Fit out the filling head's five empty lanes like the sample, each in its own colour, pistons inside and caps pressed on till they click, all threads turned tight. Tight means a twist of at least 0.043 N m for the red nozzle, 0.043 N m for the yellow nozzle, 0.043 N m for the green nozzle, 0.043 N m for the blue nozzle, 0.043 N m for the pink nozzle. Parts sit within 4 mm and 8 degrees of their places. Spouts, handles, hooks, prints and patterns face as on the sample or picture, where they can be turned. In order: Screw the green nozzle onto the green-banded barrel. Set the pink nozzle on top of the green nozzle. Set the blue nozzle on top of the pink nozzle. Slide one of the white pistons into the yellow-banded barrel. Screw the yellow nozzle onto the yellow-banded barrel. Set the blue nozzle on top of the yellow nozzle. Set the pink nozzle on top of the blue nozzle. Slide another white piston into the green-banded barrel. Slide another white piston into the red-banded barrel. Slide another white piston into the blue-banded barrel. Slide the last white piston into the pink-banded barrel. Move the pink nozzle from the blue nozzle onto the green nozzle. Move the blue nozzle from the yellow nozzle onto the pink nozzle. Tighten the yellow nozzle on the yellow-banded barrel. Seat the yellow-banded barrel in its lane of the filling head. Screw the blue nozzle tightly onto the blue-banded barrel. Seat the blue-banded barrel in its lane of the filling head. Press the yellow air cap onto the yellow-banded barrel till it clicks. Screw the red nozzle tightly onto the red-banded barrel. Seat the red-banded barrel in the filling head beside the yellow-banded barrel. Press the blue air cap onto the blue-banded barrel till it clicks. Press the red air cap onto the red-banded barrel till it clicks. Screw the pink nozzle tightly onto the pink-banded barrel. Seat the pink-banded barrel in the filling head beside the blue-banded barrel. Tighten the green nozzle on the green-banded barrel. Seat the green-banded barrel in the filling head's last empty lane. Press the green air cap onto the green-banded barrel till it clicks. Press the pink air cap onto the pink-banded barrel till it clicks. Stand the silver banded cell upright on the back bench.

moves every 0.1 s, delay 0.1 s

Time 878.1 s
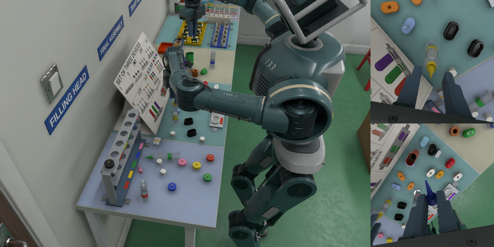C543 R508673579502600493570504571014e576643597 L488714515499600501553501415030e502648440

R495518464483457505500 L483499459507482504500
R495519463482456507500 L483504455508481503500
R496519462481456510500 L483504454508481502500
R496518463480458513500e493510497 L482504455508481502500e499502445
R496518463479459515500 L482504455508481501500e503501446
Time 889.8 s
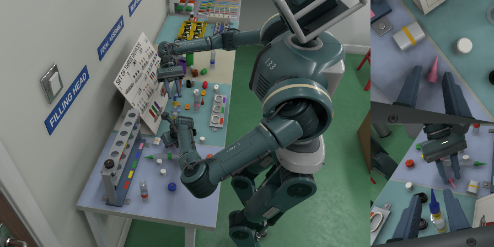C543 R489707514520555419404495473032e551676577 L485746480477589540587500550030e509678386

R504478526513498506500
R503482543518496508500
R504484551520496508500
R505483552520497508500
R506481551519498507500
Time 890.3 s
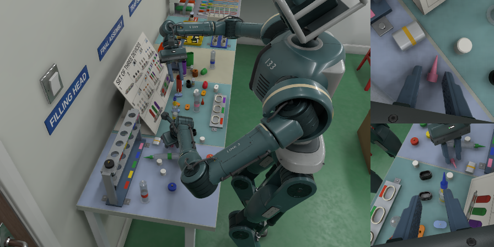C543 R492695530516576437406493467032e554665585 L485746480477589540587500550030e509678386

R508480550519499506500
R510479549518500505500
R511478548518501505500
R514477546517502504500
R516476546517503503500
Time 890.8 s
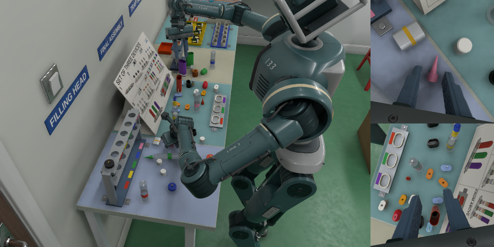C543 R497684557507594468407495464032e563653592 L485746480477589540587500550030e509678386

R518477545516503503500
R519477542515504502500
R518481535512504502500
R514486525509503501500
R507492513505501500500
